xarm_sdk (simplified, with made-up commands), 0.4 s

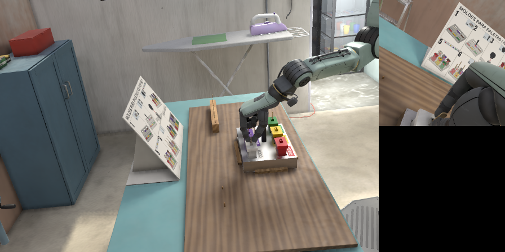R 518 431 123, 11 4 -99, 97 20 12, 0, tips 19 46 148, 22 67 150, 8 54 76, -14 51 68. Base. Camera 205 1487 724, 41 -80 -44, -91 -40 -12
arm.set_servo_cartesian([517.8, 430.9, 122.8, 173.1, -1.0, 101.7])
arm.set_gripper_position(0)
arm.move_thumb(18.9, 46.4, 148.5)
arm.move_index(21.8, 66.7, 150.2)
arm.move_middle(7.9, 53.6, 75.8)
arm.move_ring(-13.6, 51.5, 67.6)
base.move(0.0, 0.0, 0.0)

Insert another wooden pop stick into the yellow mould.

arm.set_servo_cartesian([522.4, 424.9, 147.6, 173.3, -1.7, 101.7])
arm.set_gripper_position(77)
arm.move_thumb(19.9, 35.4, 148.5)
arm.move_index(20.5, 78.1, 150.1)
arm.move_middle(8.0, 51.1, 85.1)
arm.move_ring(-13.6, 48.2, 77.2)
base.move(-0.1, 0.0, 0.0)
